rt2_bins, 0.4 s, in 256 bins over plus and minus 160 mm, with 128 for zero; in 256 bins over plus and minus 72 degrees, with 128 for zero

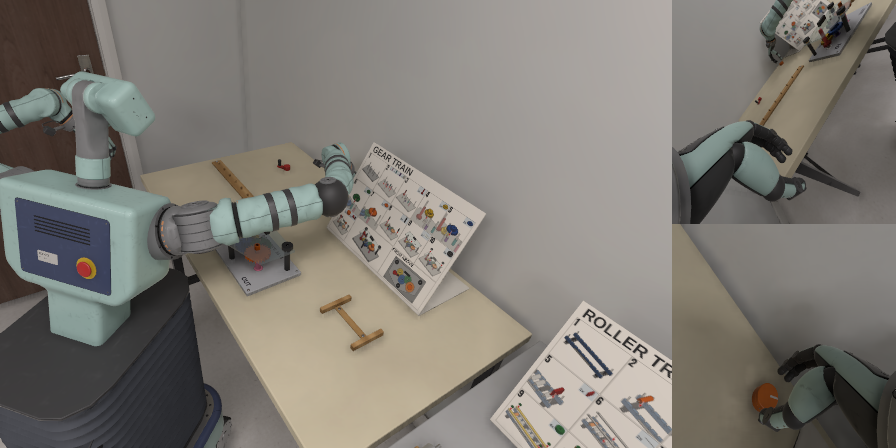R 677 -447 41, 0 0 -100, 89 -47 0, 47, tips 13 10 104, 20 69 105, 5 69 105. L 434 298 137, 0 0 -100, -57 82 0, 31, tips 13 -17 105, 20 -61 105, 5 -61 105. Base. Camera -529 -693 807, 79 19 -59, 28 -96 7

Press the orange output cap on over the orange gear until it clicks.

0 128 127 121 128 128 128 118 128 131 128 128 125 128 128 126 128 128 128 128 128 128 128 157 128 128 128 128 128 128 128 128 128 128 128 128
